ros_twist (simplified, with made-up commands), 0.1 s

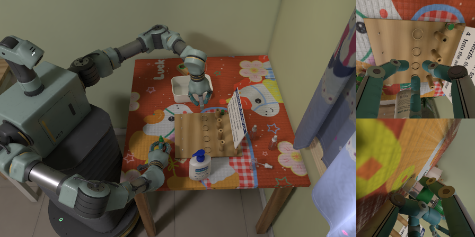R 386 213 22, -36 84 -40, -14 38 92, 28, tips 0 29 103, 17 7 152, -17 5 151. L 480 421 151, 15 -1 -99, 46 89 6, 27, tips 0 22 147, 19 -11 147, -18 -11 147. Base. Camera 828 -375 1102, -33 55 -77, 88 48 -3

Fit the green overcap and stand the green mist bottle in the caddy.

right_twist: {linear: {x: 0.000, y: 0.000, z: 0.000}, angular: {x: 0.00, y: 0.00, z: 0.00}}
right_gripper: {position: 0.013}
right_thumb: {thumb_x: 0.000, thumb_y: 0.000, thumb_z: 0.000}
right_index: {index_x: 0.000, index_y: 0.000, index_z: 0.000}
right_middle: {middle_x: 0.000, middle_y: 0.000, middle_z: 0.000}
left_twist: {linear: {x: 0.101, y: 0.206, z: -0.113}, angular: {x: -0.10, y: -0.17, z: 0.33}}
left_gripper: {position: 0.026}
left_thumb: {thumb_x: 0.000, thumb_y: 0.000, thumb_z: 0.000}
left_index: {index_x: 0.000, index_y: 0.000, index_z: 0.000}
left_middle: {middle_x: 0.000, middle_y: 0.000, middle_z: 0.000}
cmd_vel: {linear: {x: 0.000, y: 0.000}, angular: {z: 0.00}}
